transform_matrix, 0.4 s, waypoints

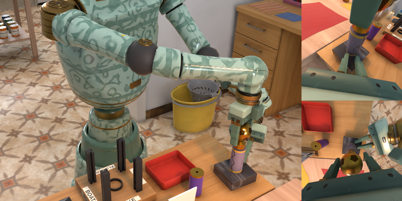R 606 -30 163, 0 -1 -100, -1 100 -1, 70. L 596 6 50, 20 -78 -59, -97 -25 0, 20. Base. Camera 986 -872 816, -56 64 -52, 75 66 1
right matrix: -1.000 -0.006 0.000 0.606 -0.006 1.000 -0.008 -0.030 0.000 -0.008 -1.000 0.163; gripper: 0.070
left matrix: 0.146 -0.968 0.202 0.596 -0.568 -0.249 -0.784 0.006 0.810 -0.001 -0.586 0.050; gripper: 0.020
base: 0.000 0.000 0.000

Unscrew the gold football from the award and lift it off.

right matrix: -1.000 -0.003 0.000 0.607 -0.003 1.000 -0.011 -0.030 0.000 -0.011 -1.000 0.162; gripper: 0.044
left matrix: 0.153 -0.968 0.201 0.594 -0.586 -0.253 -0.770 0.007 0.796 0.000 -0.606 0.040
